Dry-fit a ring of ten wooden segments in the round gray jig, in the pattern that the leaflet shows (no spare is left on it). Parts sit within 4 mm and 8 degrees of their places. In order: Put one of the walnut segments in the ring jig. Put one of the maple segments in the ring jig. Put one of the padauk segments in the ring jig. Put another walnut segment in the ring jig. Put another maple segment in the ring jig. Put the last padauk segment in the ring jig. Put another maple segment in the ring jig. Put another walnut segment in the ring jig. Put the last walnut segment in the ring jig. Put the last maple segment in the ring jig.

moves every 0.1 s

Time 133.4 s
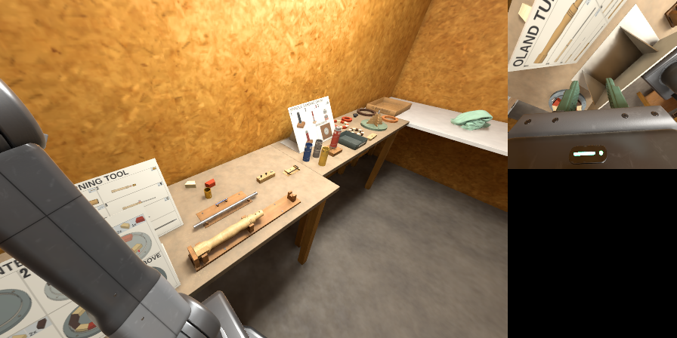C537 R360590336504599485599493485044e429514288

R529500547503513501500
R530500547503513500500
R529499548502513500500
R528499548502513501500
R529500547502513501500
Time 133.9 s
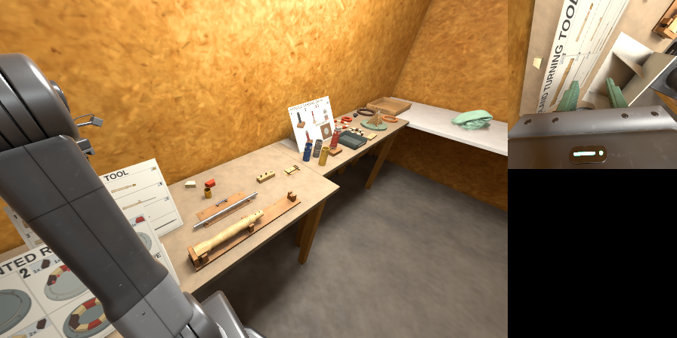C537 R376590362500599488592496461044e433514296

R529500547502513501500
R529499547502514501500
R528499547502514501500
R528499547502513501500
R529500547502513501500
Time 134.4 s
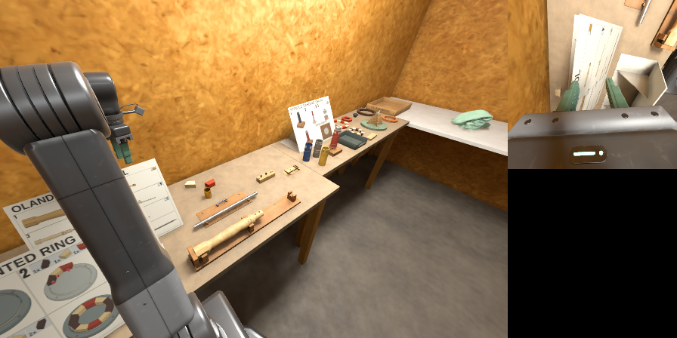C537 R392590388495599491579499439044e434518308

R529499547502513501500
R529499547501513501500
R528500547501513502500
R528500547501514502500
R528501546501514502500
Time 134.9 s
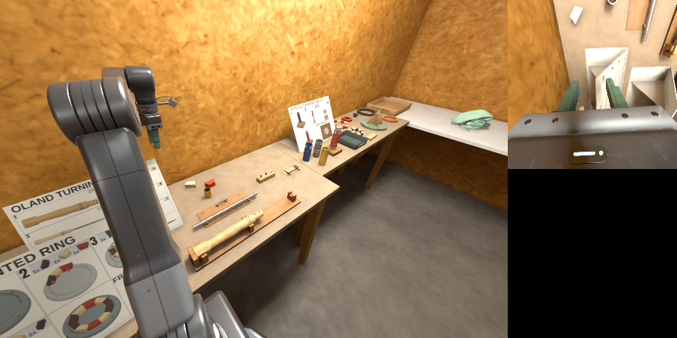C537 R407590413490599494561502421044e437525325

R527508544501513502500
R524519541501513501500
R519533532500513501500
R514544524500513502500
R510549517501513503500
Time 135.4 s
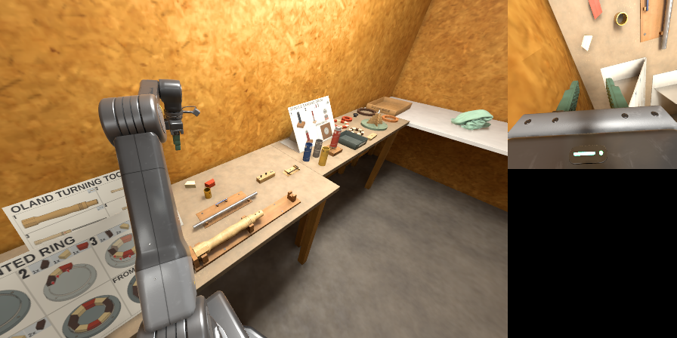C537 R418604430486599497543503410044e439536340

R508551513501514502500
R505552510500514502500
R504554508500513502500
R504554506500513503500
R502552504500513503500
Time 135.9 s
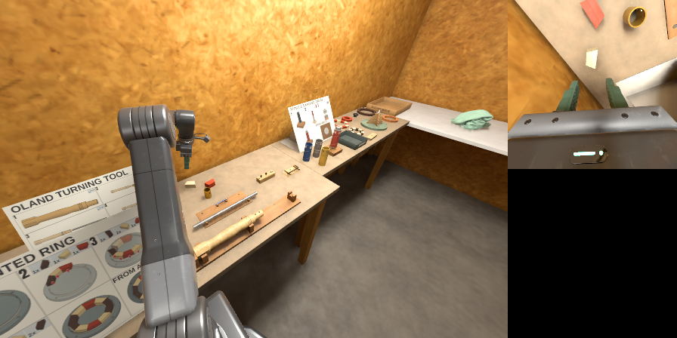C537 R421636437481598501516504401044e440544349

R501549502500512502500
R500544501499511502500
R501532500500508502500
R501522499500505501500
R500509498
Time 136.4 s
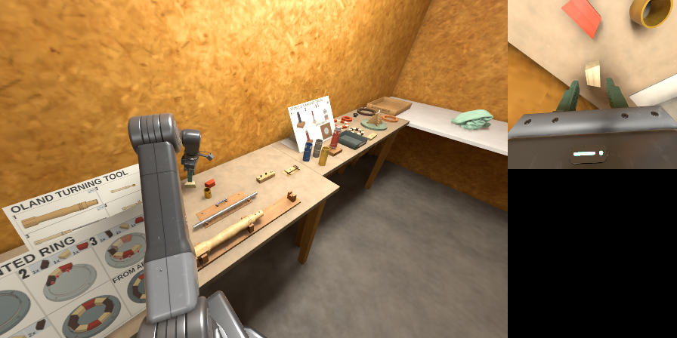C537 R421653438478598503501503400044e440551354

R499503498500501500500
hold
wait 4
R499499498
hold
hold
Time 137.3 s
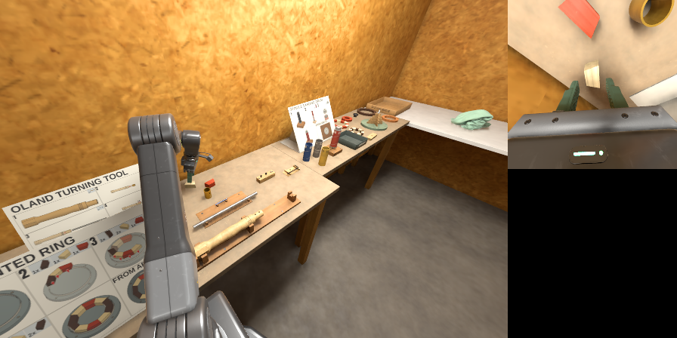C537 R421655437478598503500503400044e440551354

hold
R496513499
R492526500
R493524500
R496512499
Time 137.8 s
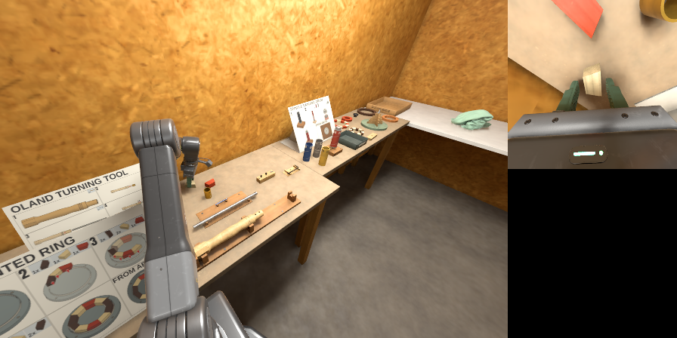C537 R419663438478598503500503400044e438556357

R499503498
hold
hold
R500499499500500500460
R500499499500499500460
R500499499500500500460
